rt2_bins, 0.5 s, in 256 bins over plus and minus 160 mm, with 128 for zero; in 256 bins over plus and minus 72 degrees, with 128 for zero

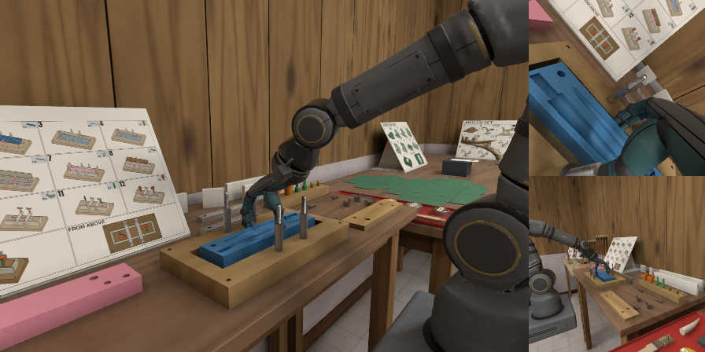R 387 88 43, -1 -4 -100, 100 1 -1, 56, tips 13 5 105, 20 74 106, 6 74 106. Base. Camera 31 473 238, 67 -72 -18, -74 -68 -1

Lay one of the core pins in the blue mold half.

0 128 128 144 128 128 128 38 128 122 128 128 133 128 128 133 128 128 128 128
